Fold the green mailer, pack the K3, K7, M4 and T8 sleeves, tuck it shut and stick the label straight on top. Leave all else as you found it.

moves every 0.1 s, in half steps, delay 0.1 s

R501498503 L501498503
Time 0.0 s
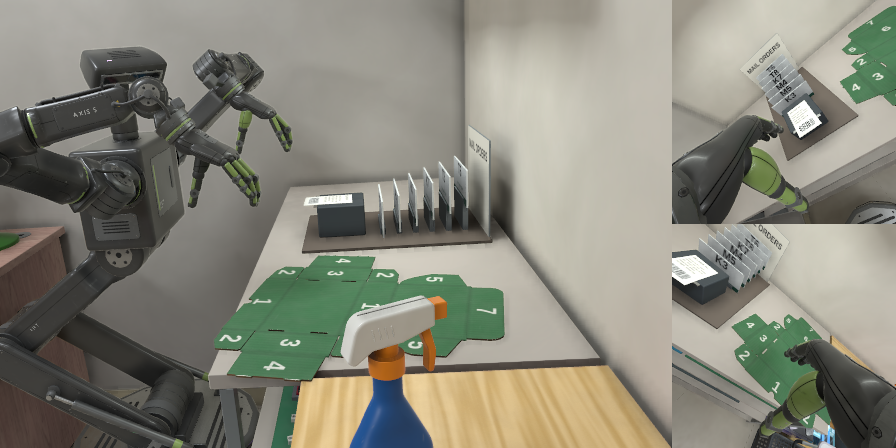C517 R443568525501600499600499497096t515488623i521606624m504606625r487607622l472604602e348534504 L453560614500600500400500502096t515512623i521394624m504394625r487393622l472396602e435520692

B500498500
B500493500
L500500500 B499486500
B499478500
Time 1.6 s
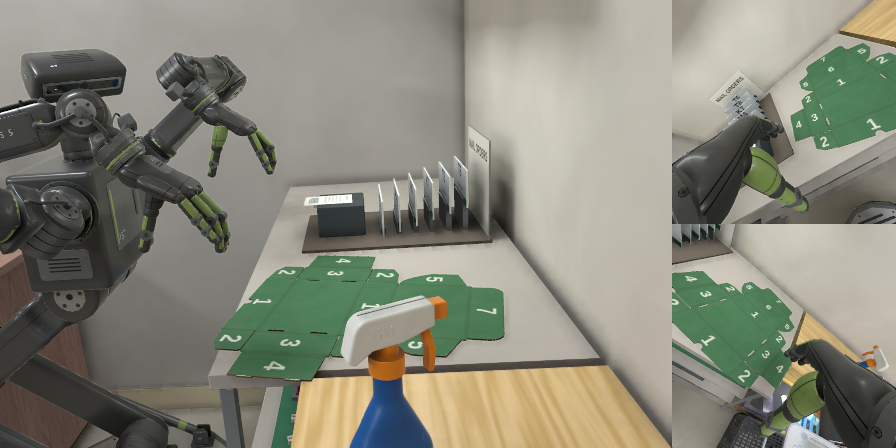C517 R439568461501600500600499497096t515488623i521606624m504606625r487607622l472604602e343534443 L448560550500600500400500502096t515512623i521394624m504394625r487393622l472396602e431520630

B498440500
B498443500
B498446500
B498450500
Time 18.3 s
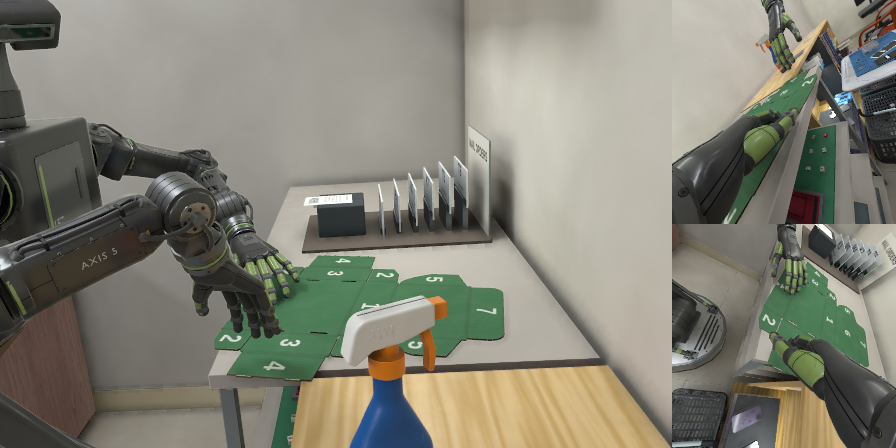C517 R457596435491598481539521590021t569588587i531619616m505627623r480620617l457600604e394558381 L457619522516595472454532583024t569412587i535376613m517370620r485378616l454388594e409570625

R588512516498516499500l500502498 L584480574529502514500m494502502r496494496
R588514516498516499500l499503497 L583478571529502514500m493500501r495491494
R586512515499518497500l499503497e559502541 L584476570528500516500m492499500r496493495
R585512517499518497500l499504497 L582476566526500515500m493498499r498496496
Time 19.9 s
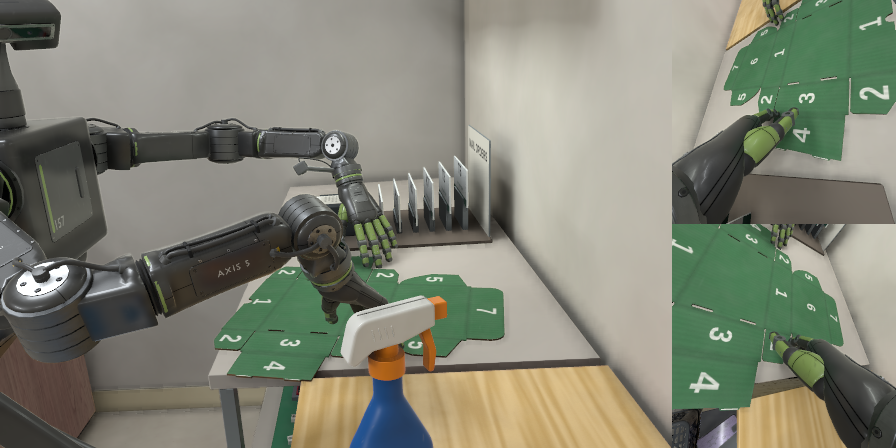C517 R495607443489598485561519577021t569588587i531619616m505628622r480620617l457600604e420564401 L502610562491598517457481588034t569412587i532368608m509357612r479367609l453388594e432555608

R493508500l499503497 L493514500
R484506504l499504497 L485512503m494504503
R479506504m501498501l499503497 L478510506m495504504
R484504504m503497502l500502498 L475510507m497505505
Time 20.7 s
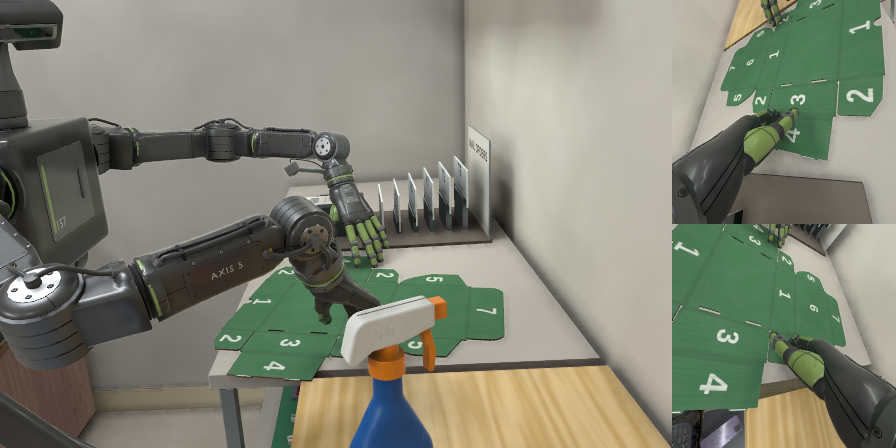C517 R493607444489598485562519577022t569588587i531619616m504630621r480620617l457600604e418565399 L497610563491598518456480588036t569412587i532368608m499354610r479367609l453388594e428555613

R485504505m504493504l500502498 L456510509m504512509
R487504506m504493504l499503497 L457510507m506512509
R488506505m503493504l499503497 L459510506m507513509
R488506505m503493503l499504497 L462512506
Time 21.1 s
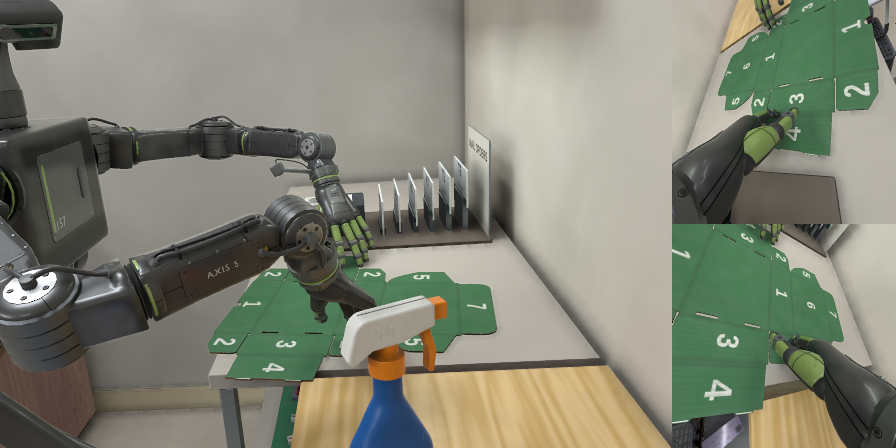C517 R491607445489598485562519576022t569588587i531619616m505629622r480620617l457599604e417565399 L489610564491598518456480588035t569412587i532368608m498356611r479367609l453388594e423553619

R489506503m503493503l499503497 L469512505m508512509
R490506501m503493503l499502498 Lm508512509
Rl499503497 Lm509512509
Rl499503497 L490512501m509513509
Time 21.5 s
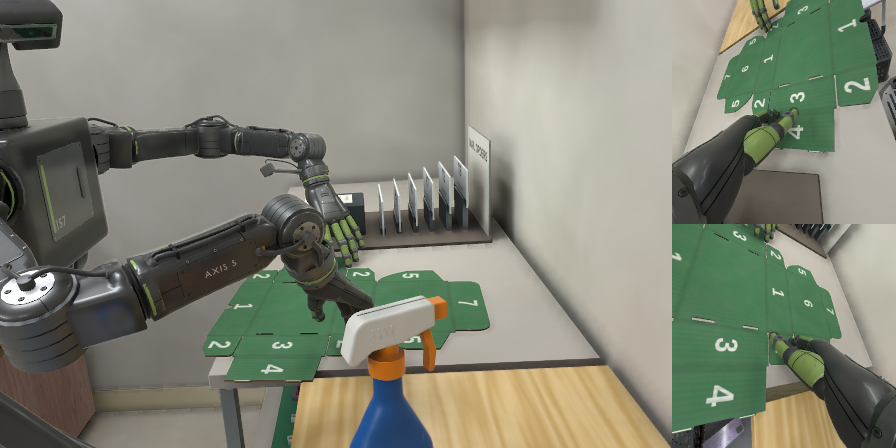C517 R490607445489598485562518577021t569588587i531619616m505628623r480620617l457600604e417565398 L485610564492598518456481587034t569412587i532368608m501358613r479367609l453388594e420553621

Rl500502498 Lm510513508
Rl499503497 L486512501m510513508
Rl499503497 L480514502
Rl499504497 L477514503
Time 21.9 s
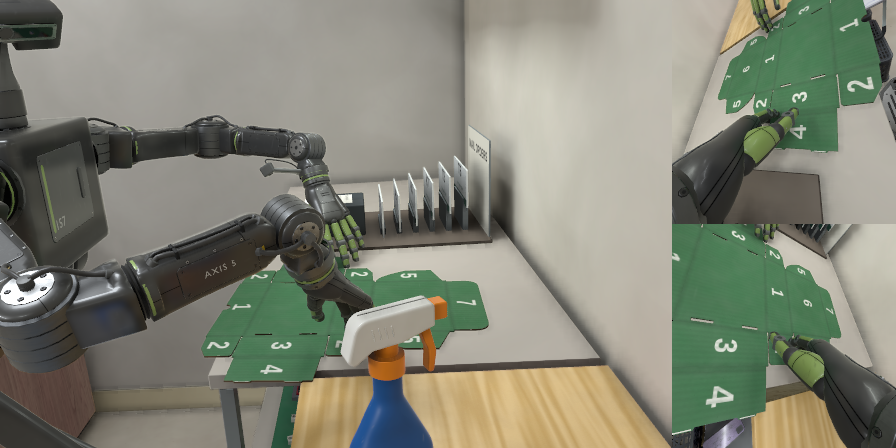C517 R490607445489598485562518577021t569588587i531619616m506627623r480620617l457599604e417565398 L485610564492598517455481587033t569412587i532368608m505359614r479367609l453388594e420553622

L476514502
Rm502494502l499503497 L478504501m506511507
Rl500502498 L488486500
Rl499503497 L492474491501504505500m504509506
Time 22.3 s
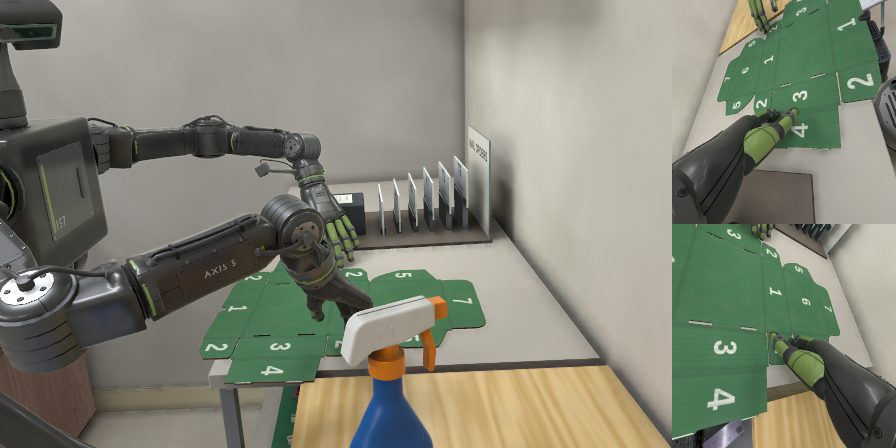C517 R490607445489598485562518577021t569588587i531619616m506627623r480620617l457600604e417565398 L482610564491598517455481587033t569412587i532368608m508361615r479367609l453388594e418553623

Rl499503497 L492474474491506499500m503505503
Rl499504497 L487486458481510493500m498497499
Rm501496503l499503497 L482504448475510490500m494491495
Rl500502498 L478516441471510490500m493491494e490522506
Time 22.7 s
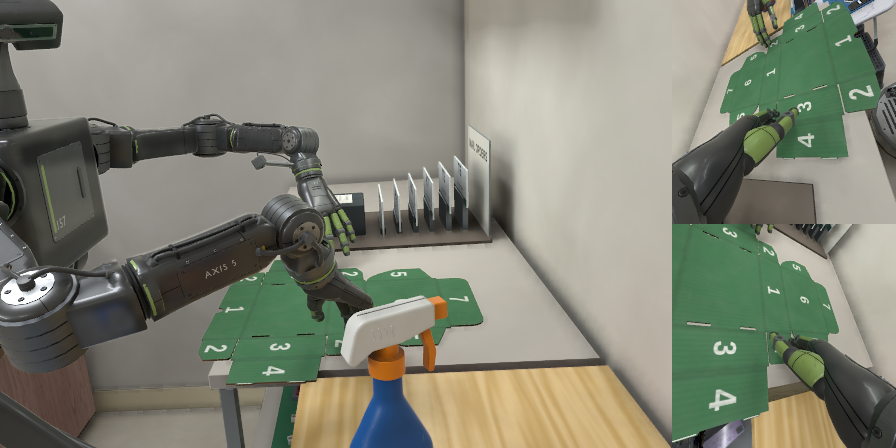C517 R490607445489598485561518577020t569588587i531619616m507626622r480620617l457600604e417565398 L481605559493599511459487590029t569412587i532368608m513368620r479367609l453388594e418553623

Rl499503497 L479518440469512489500e491524504
Rl499503497 L480518438468512488500
Rm500496502l499504497 L481518436468510488500m500499499
Rm500496501l499503497 L482518434468510491500
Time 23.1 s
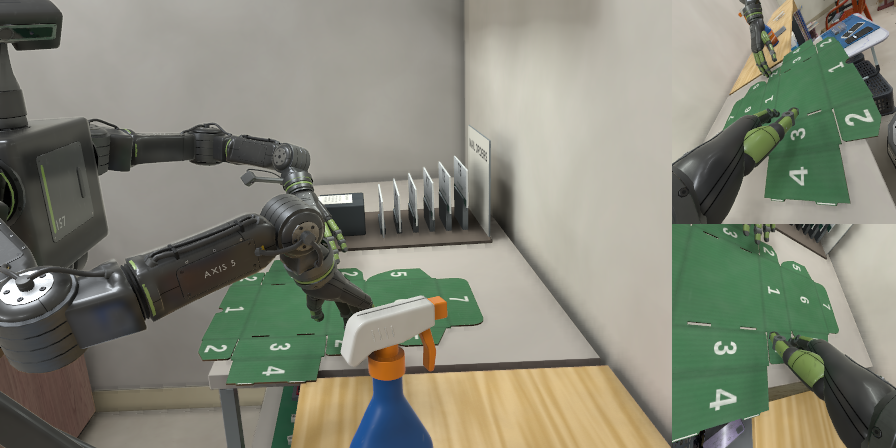C517 R490606445489598485561518577020t569588587i531619616m506627623r480620617l457600604e417565398 L477609545501599490467510594033t569412587i532368608m506360614r479367609l453388594e416559624

Rl499502498 L483518433468512491500
Rm500497501l499503497 L486524436471510490500
Rl499503497 L488534445475508490500
Rl499504497 L490540462483506493500
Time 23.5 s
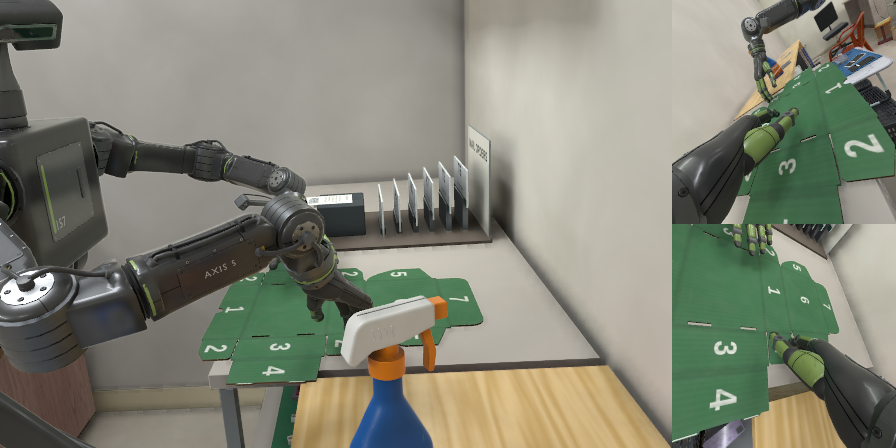C517 R490607445489598485561518577020t569588587i531619616m506627622r480620617l457599604e417565398 L474614530507594467476533591034t569412587i532368608m506359614r479367609l453388594e415569621

Rl499503497 L494542483492502498500e498530487
Rm500497502l500502498 L498530496
Rl499503497 L500514500
Rl499503497
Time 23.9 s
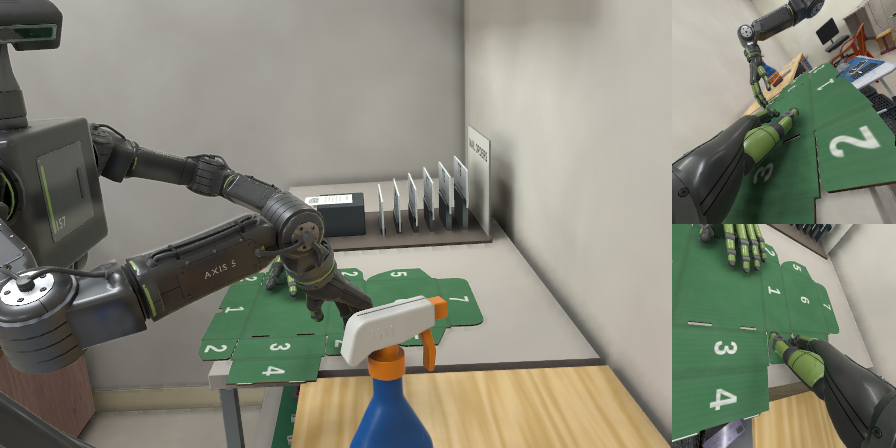C517 R490607445489598485561518577021t569588587i531619616m506627622r480620617l457600604e417565398 L473622525509591460479541589034t569412587i532368608m506359614r479367609l453388594e415576619

hold
Rm500498502
Rl500502498 L497504501
Rm500498501l499503497 L497512501
Rl499503497 L500520500
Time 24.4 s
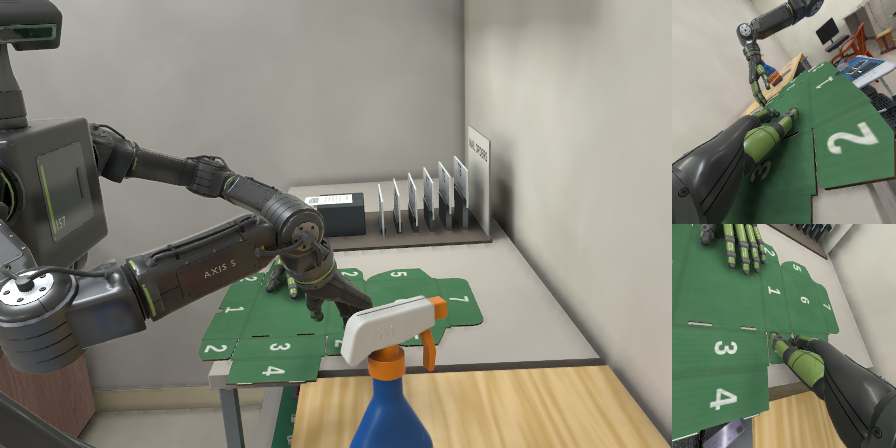C517 R490606445489598485561518577021t569588587i531619616m506627623r480620617l457599604e417565398 L473623525509591460479541589034t569412587i532368608m506359613r479367609l453388594e415576618

Rl499504497 L500526500t500501501
Rl499503497 L498526499503500499500m499502502
Rl500502498 L497524501t500503504m499503503r500502502
Rl499503497 Li500503502m499504504r500503502
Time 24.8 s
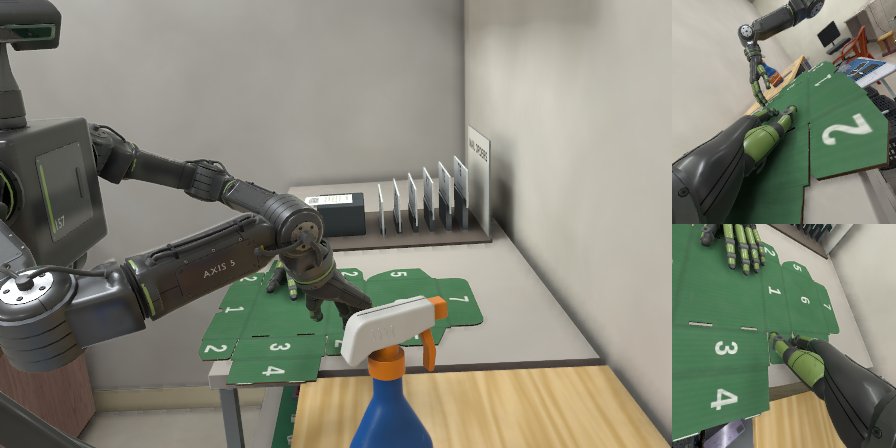C517 R490606445489598485561519577021t569588587i531619616m505627623r480620617l457600604e417565398 L473625525509590457480544588033t569409583i533366606m506356611r479365607l453388594e414579618

Rl499503497 Lt501505505m499505504r500504503
Rm501498501l499504497 Lt499505505i500504503m499506504
Rl499503497 L500522500t499505506m499506505r500505504
Rl500502498 L499528502t501507507i499504503m499506505
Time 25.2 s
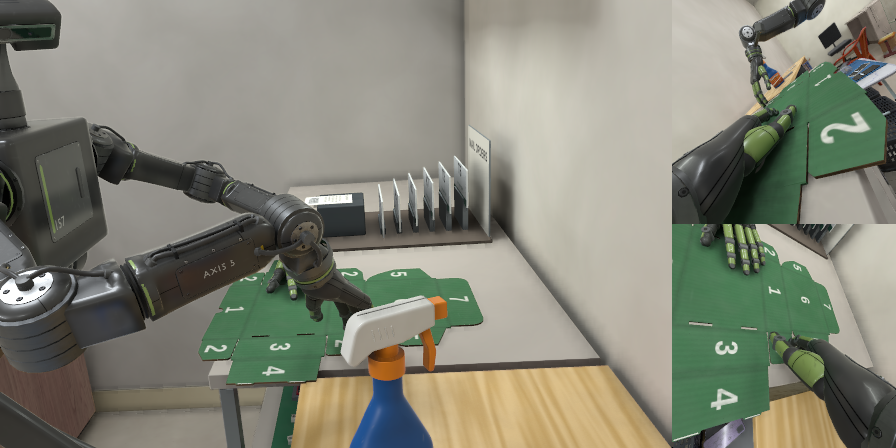C517 R490607445489598485561519577021t569588587i531619616m505627623r480620617l457600604e417565398 L473625525509589456480545587033t568409583i532366606m506356612r479365607l453388594e414580618

Rl499503497 L499530502t499506507i499505503m499507505r500505504
Rl499503497 L499532502t500506508m499507505
Rm501497501l499504497 L499534502t499506508m499507505r500505504
Rl499503497 Lt499507509i500504504
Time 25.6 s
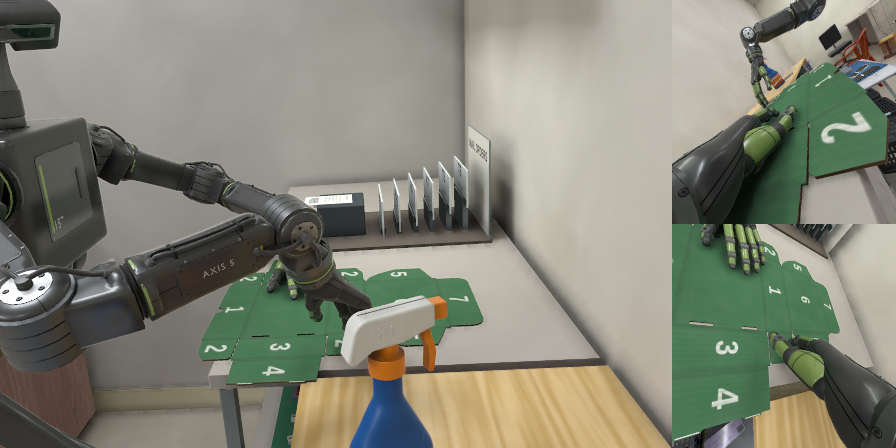C517 R490607445489598485561519577021t569588587i531619616m505628622r480620617l457599604e417565398 L473625524509589456480545587032t568410583i532368607m506357612r479366608l453388594e414580617

Rl500502498 Lt500509510m499507506r500506504
Rl499503497 Lm499508506
Rl499503497 Lt500510511
R499496497498498503500m502496502l499504497 Li499505503r501506504
